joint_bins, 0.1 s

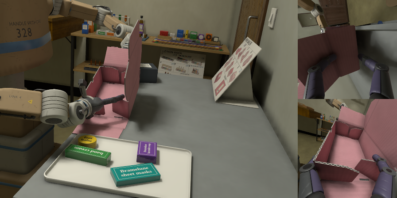R joints 33 35 -33 81 -59 32 98, 411 -93 839, 9 99 -10, 97 -7 25, 124, tips 0 -66 146, 0 74 143. L joints 76 57 -91 101 -23 32 49, 418 136 880, 9 -92 -39, 12 40 -91, 56, tips 0 36 146, 0 -36 146. Torso joints 407. Base. Camera 708 -1078 1212, -12 93 -33, 98 17 10

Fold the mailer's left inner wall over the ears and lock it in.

128 128 128 128 128 128 128 222 128 128 128 128 128 128 133 125 127 131 120 121 132 116 128 128 128 128 128 128 128 128 128 128
